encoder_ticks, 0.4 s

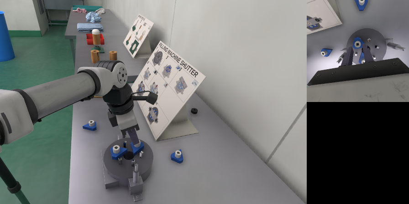R joints 59 98 -94 121 -97 72 50, 717 25 103, 26 7 -96, 24 -97 0, 29. Torso joints 685. Base. Camera 720 -371 503, 10 82 -56, 99 -6 8
2715,3167,975,3420,943,2862,2618,29,685,0,0,2048

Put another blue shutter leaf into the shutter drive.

2740,3237,1077,3452,1063,2941,2763,34,684,0,0,2048
